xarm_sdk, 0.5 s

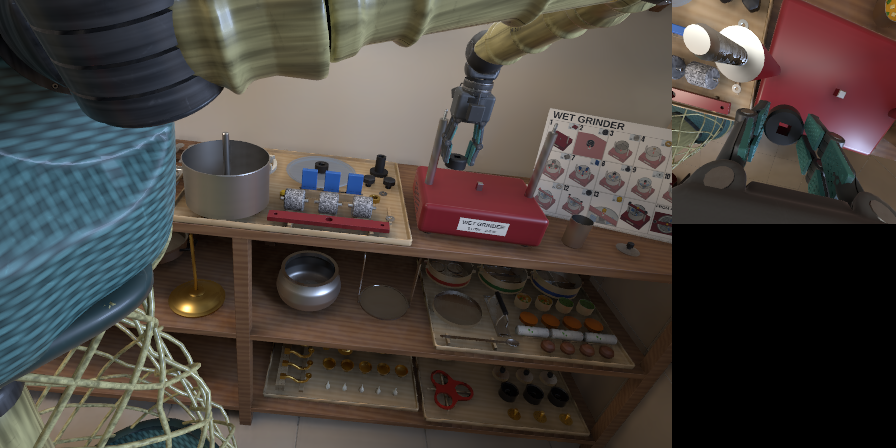R 821 -240 208, -1 1 -100, 59 -81 -1, 47. Base. Camera -119 -574 581, 69 49 -54, 63 -77 10
arm.set_servo_cartesian([820.7, -239.7, 208.1, -179.3, 0.3, 35.9])
arm.set_gripper_position(356)
base.move(0.0, 0.0, 0.0)

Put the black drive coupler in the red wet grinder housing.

arm.set_servo_cartesian([879.7, -306.5, 194.4, -179.7, 0.0, 36.2])
arm.set_gripper_position(284)
